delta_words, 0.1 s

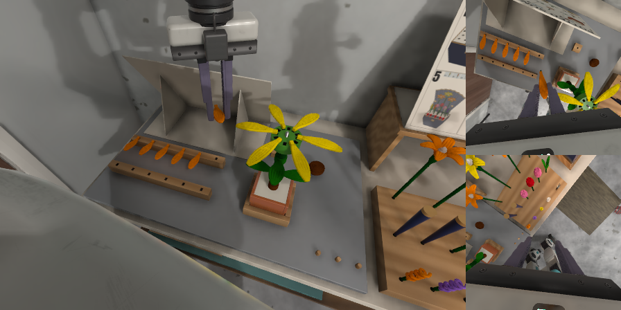R 390 228 14, 0 100 0, 20 0 -98, 63. L -29 281 346, 1 100 -5, 98 0 18, 21. Base. Head 28 50. Camera 1330, 0 77 64, 100 0 0

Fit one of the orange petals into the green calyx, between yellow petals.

R right 0 L right 45 up 27 near 27 tipnear 2 ccw 16 tipright 1 close 21 B500500500
